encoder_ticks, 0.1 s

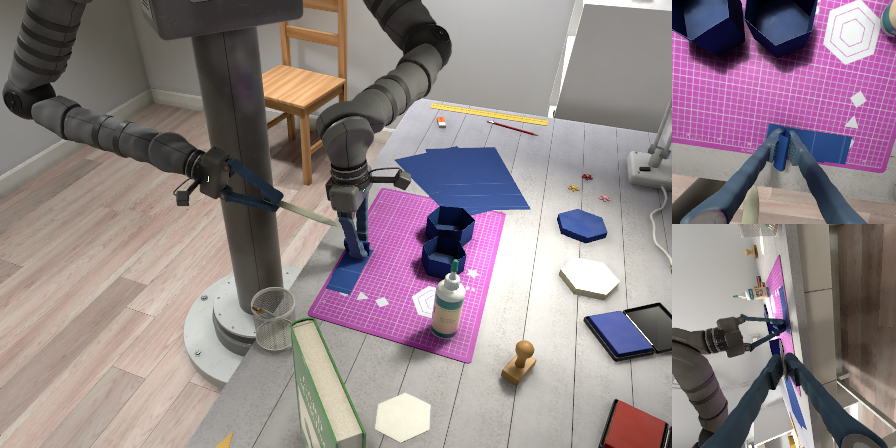R joints -23 33 -36 119 -27 -9 133, 353 -46 68, 74 62 -26, -20 -17 -96, 4. L joints 52 18 -77 85 82 -108 139, 519 59 21, 9 8 -99, 64 -76 0, 3. Camera 1169 -333 667, -70 37 -61, 47 88 -1
1784,2426,1634,3405,1739,1946,3556,4,2641,2252,1174,3015,2979,824,3625,3

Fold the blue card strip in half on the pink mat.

1783,2425,1634,3405,1739,1946,3556,0,2650,2257,1175,3030,2995,808,3639,6
